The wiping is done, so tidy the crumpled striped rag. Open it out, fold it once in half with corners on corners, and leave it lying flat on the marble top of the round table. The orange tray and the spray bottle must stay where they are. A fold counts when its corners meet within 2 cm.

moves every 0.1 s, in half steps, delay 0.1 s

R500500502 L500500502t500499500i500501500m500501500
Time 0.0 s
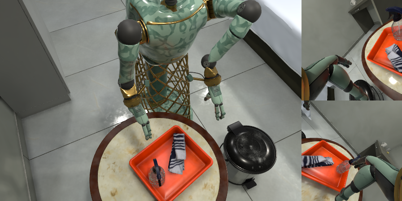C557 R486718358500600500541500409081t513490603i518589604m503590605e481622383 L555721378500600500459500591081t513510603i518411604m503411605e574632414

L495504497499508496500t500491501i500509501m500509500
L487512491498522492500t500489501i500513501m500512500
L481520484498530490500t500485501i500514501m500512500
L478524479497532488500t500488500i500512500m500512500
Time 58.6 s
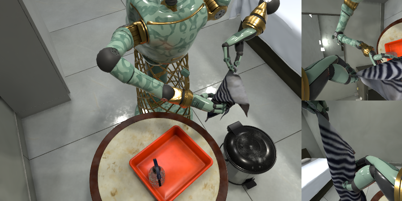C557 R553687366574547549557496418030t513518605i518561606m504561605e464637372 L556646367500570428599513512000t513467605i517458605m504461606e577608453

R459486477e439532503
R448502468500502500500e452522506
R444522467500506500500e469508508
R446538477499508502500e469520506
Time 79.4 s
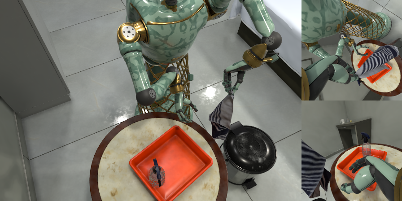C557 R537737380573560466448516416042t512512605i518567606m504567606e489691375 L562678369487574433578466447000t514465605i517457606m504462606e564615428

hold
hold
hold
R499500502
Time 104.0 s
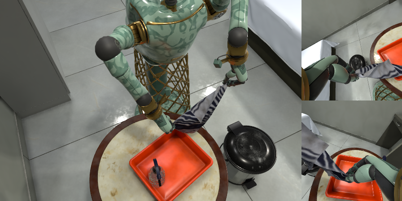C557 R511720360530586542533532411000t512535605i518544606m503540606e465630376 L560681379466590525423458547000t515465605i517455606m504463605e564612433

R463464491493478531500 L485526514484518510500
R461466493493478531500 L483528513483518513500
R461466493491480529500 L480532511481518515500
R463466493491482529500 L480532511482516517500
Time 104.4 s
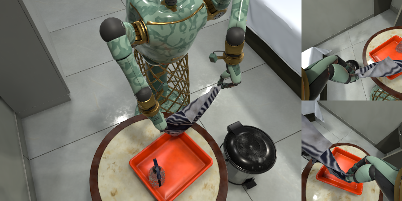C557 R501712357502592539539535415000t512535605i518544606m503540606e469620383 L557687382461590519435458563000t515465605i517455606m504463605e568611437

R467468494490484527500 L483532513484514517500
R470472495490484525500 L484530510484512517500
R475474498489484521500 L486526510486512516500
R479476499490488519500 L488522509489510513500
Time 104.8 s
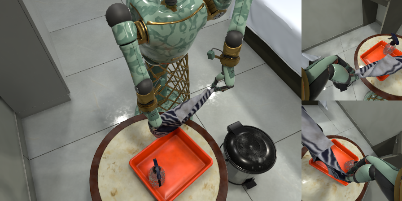C557 R493705355479593531543537418000t512535605i518544606m503540606e474614391 L552694383451586512447460575000t515465605i517455606m504463605e573611437

R483480498492490517500 L491518506490508511500
R487484499493492514500 L493514506492506508500
R490486501494492510500 L495510505494504508500
R492488502494494508500 L497508505495502505500
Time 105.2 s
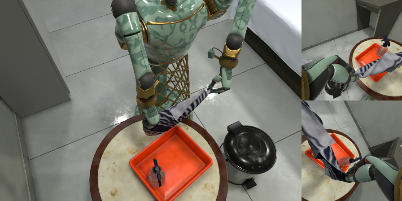C557 R489701354466591523545537419000t512535605i518544606m503540606e478611396 L550697384445583510455461580000t515465605i517455606m504463605e576613436

L497506505497502503500
R499498502
L500500502
hold
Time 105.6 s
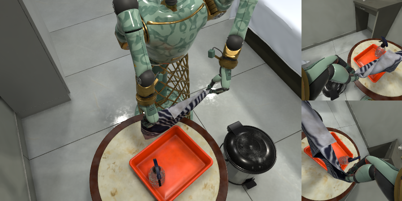C557 R488700354464591520545536419000t512535605i518544606m503540606e479610398 L549698385444582509457462582000t515465605i517455606m504463605e577614436

hold
hold
hold
hold
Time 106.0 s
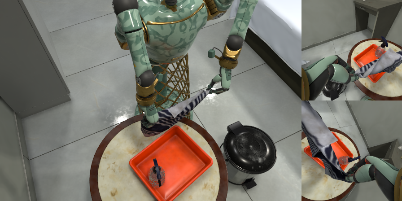C557 R488700354464591520545536419000t512535605i518544606m503540606e479610398 L550698384444582509457462582000t515465605i517455606m504463605e577614436

hold
hold
hold
hold
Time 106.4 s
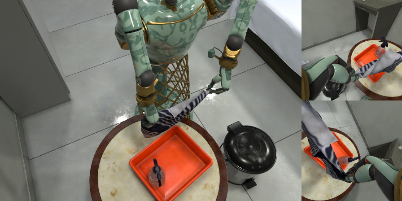C557 R488700354464591520545536419000t512535605i518544606m503540606e479610398 L550698384444582509457462582000t515465605i517455606m504463605e577614436

hold
hold
hold
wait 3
Re489504490
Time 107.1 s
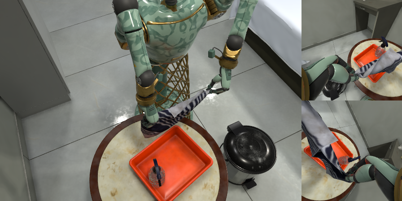C557 R488700354464591520545536419000t512535605i518544606m503540606e479610398 L550698384444582509457462582000t515465605i517455606m504463605e577614436

Re474506486
Re465508484
Re460510481
Re458514480
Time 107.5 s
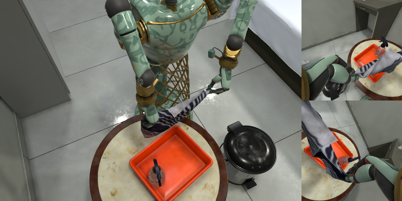C557 R488700354464591521545537419000t512535605i518544606m503540606e474611396 L550698384444582509457462582000t515465605i517455606m504463605e577614436

R500500502500498502500e453520477
Re448526474
Re446530475
R501500504e445536473
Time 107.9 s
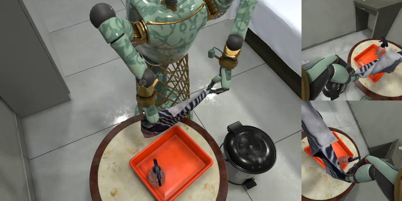C557 R488700354463591520546537419000t512535605i518544606m503540606e459616391 L549698384444582509457462582000t515465605i517455606m504463605e577614436

Re447544472
Re452548473
Re458552474
Re462556475
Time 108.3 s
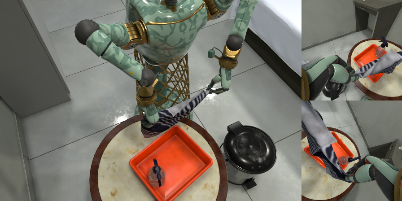C557 R488700354463591520546537419000t512535605i518544606m503540606e450624387 L549698384444582509457462582000t515465605i517455606m504463605e577614436

Re469554477
Re476552479
Re480552480
Re485550483
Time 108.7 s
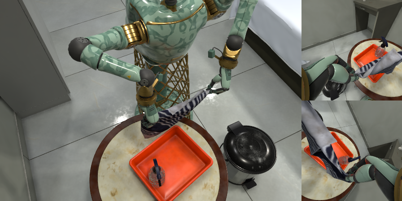C557 R488700354463591520546537419000t513535605i518544606m503540606e443636382 L549698384444582509457462582000t515465605i517455606m504463605e577614436

Re490546486
R500496502498500500500e495536489
R500490502496500499500 L499502502
R501480506494498500500 L497506503502500500500
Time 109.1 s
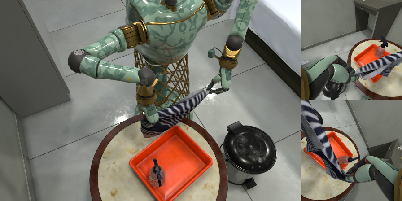C557 R488699354463591520545536419000t513535605i518544606m503540606e440646379 L549698384444582509457462582000t515465605i517455606m504463605e577614436

R501468506492498500500 L495510503503500497500
R504456507490498501500 L491514504
R505442511484496502500 L487518505503500495500
R506430515480496503500 L485522506504500493500
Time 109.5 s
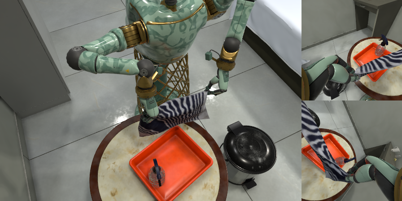C557 R489691355463592512547530417000t513535605i518544606m503540606e439644381 L548701385445583511456461581000t515465605i517455606m504463605e574614433

R511424518478494502500 L481524505504500493500
R516424521476494502500t501514495 L479526507505500495500
R523428527476494502500 L479528507507500494500
R533436531478492502500e529460507 L483526504506500492500
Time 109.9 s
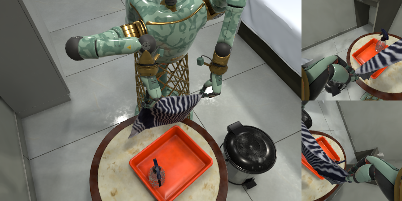C557 R491674358462592494550515415000t513535605i518544606m503540606e440636384 L543707386450585514454460579000t515465605i517455606m504463605e565615429

R540448533480492503500e536462503 L485524504504500493500
R539460531484494502500 L487520505503500495500
R531470525488496501500 L489514505501500498500
R524480521490496501500 L493510504501500498500
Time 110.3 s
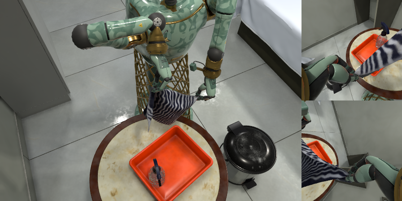C557 R499663364461589478554503416000t513535605i518544606m503540606e448627386 L540712386454587517452459578000t515465605i517455606m504463605e557617425

R516488514494496500500 L495508503
R511492510 L497504503
hold
R503500503498500500500 L500500502500500500500
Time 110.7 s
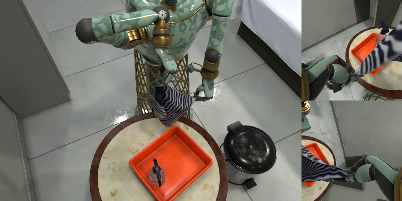C557 R502660366461588474556500417000t513535605i518544606m503540606e451623387 L539713386455587518452459577000t515465605i517455606m504463605e555618424

hold
R500500502500500500500
hold
hold
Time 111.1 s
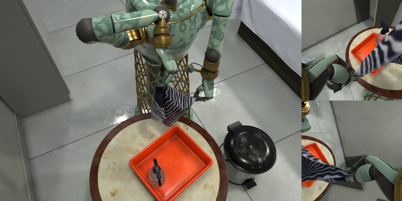C557 R502661366461588474556500417000t513535605i518544606m503540606e451623387 L539713386455587518452459577000t515465605i517455606m504463605e555618424

hold
hold
hold
hold
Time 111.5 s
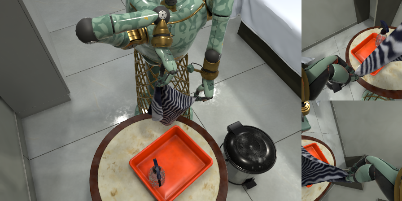C557 R502661366461588474556500417000t513535605i518544606m503540606e451623387 L539713386455587518452459577000t515465605i517455606m504463605e555618424

hold
hold
hold
hold
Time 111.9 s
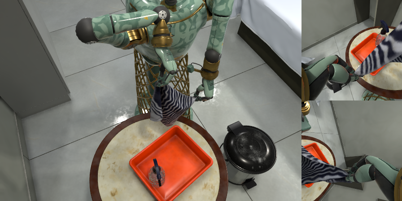C557 R502661366461588474556500417000t513535605i518544606m503540606e451623387 L539713386455587518452459577000t515465605i517455606m504463605e555618424

hold
hold
hold
hold
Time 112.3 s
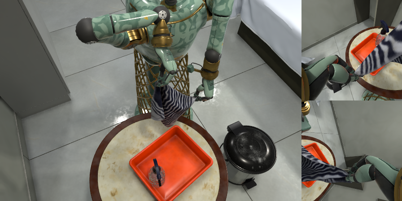C557 R502661366461588474556500417000t513535605i518544606m503540606e451623387 L539713386455587518452459577000t515465605i517455606m504463605e555618424

hold
hold
hold
hold
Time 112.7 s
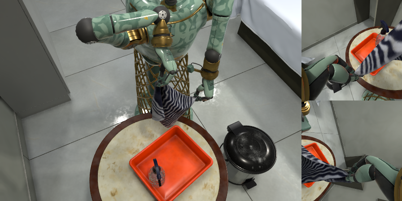C557 R502661366461588474556500417000t513535605i518544606m503540606e451623387 L539713386455587518452459577000t515465605i517455606m504463605e555618424

hold
hold
hold
hold
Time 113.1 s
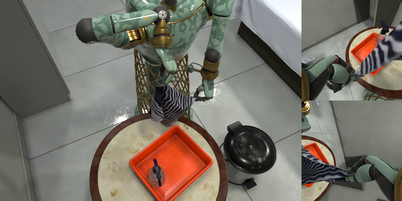C557 R502661366461588474556500417000t513535605i518544606m503540606e451623387 L539713386455587518452459577000t515465605i517455606m504463605e555618424

hold
hold
hold
hold
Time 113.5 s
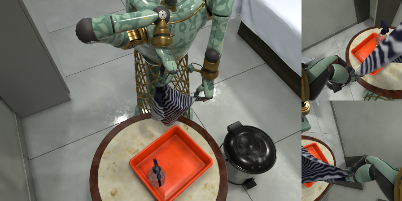C557 R502661366461588474556500417000t513535605i518544606m503540606e451623387 L539713386455587518452459577000t515465605i517455606m504463605e555618424

hold
hold
hold
hold
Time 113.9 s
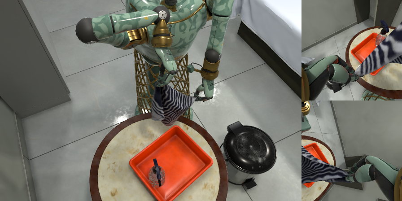C557 R502661366461588474556500417000t513535605i518544606m503540606e451623387 L539713386455587518452459577000t515465605i517455606m504463605e555618424

hold
hold
hold
hold
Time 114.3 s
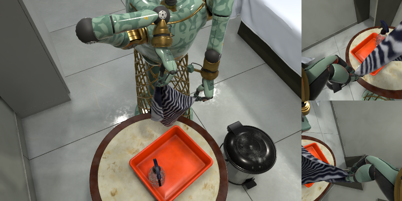C557 R502661366461588474556500417000t513535605i518544606m503540606e451623387 L539713386455587518452459577000t515465605i517455606m504463605e555618424

hold
hold
hold
hold
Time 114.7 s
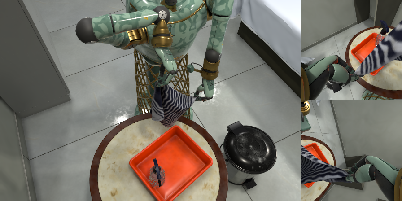C557 R502661366461588474556500417000t513535605i518544606m503540606e451623387 L539713386455587518452459577000t515465605i517455606m504463605e555618424

hold
hold
hold
hold
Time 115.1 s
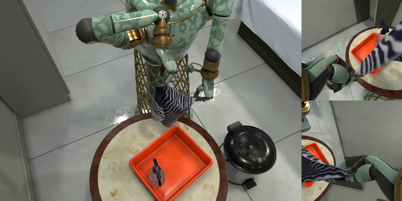C557 R502661366461588474556500417000t513535605i518544606m503540606e451623387 L539713386455587518452459577000t515465605i517455606m504463605e555618424

hold
hold
hold
hold
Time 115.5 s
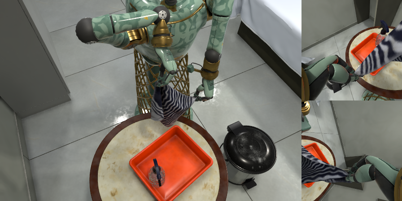C557 R502661366461588474556500417000t513535605i518544606m503540606e451623387 L539713386455587518452459577000t515465605i517455606m504463605e555618424

hold
hold
hold
hold
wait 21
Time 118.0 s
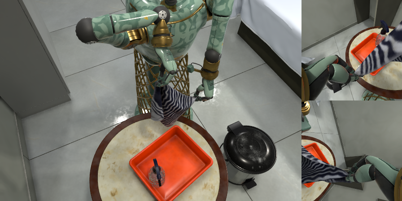C557 R502661366461588474556500417000t513535605i518544606m503540606e451623387 L539713386455587518452459577000t515465605i517455606m504463605e555618424

hold
Le511502495
hold
Le515504494
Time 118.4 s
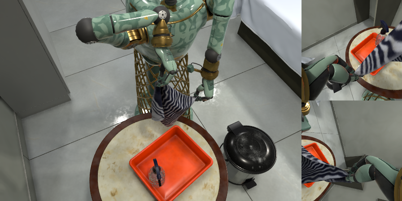C557 R502661366461588474556500417000t513535605i518544606m503540606e451623387 L539713386455587518452459577000t515465605i517455606m504463605e555618424

hold
Le531506492
Le553510488
L501500504500500500500e567518489
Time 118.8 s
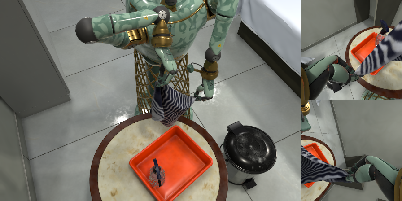C557 R502661366461588474556500417000t513535605i518544606m503540606e451623387 L539713386455587518452459577000t515465605i517455606m504463605e559619423

L501502504e577528486
Le581540487
Le579548488
Le574556489
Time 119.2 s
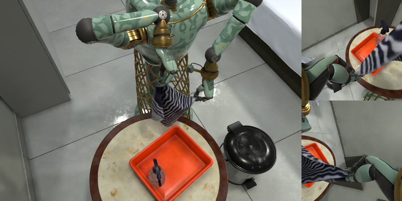C557 R502661366461588474556500417000t513535605i518544606m503540606e451623387 L539713386455587519452459577000t515465605i517455606m504463605e575624421

Le566562491
Le558568493
Le548572496
Le541576498
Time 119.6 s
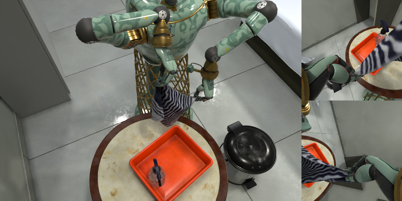C557 R502661366461588474556500417000t513535605i518544606m503540606e451623387 L539713387455587519452459577000t515465605i517455606m504463605e590637419

Le535580499
R496502501 L500500502e518558499
R491506498502500500500 L498500500499500502500e506526500
R484508496 L492500500499500504500
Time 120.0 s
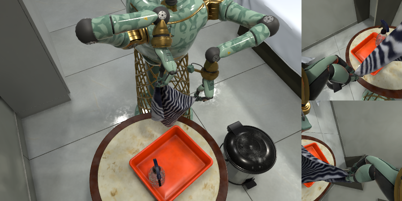C557 R502661366461588474556500417000t513535605i518544606m503540606e451623387 L539713386455587518452459577000t515465605i517455606m504463605e597652419

R477512491504502501500 L490500501499500504500
R470520487506502500500 L488502501498502507500
R465526484506502500500 L484502500498502509500
R455532478508502500500 L479500499499502511500
